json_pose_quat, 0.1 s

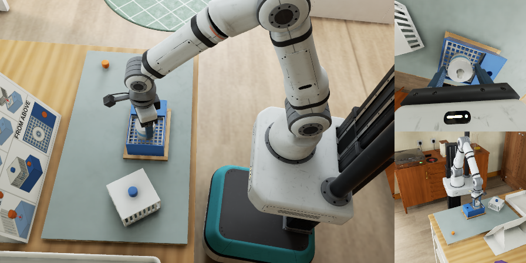R 513 61 923, 0 0 -100, 51 -86 0, 69. Base. Camera 339 610 1816, 2 -53 -85, -99 -15 7
{"arm": {"position": [0.513, 0.061, 0.923], "rotation": [0.001, 0.965, 0.263, -0.002], "gripper": 0.069}, "base": [0.000, 0.000, 0.000]}

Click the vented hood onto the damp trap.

{"arm": {"position": [0.512, 0.064, 0.962], "rotation": [0.001, 0.964, 0.265, -0.002]}}
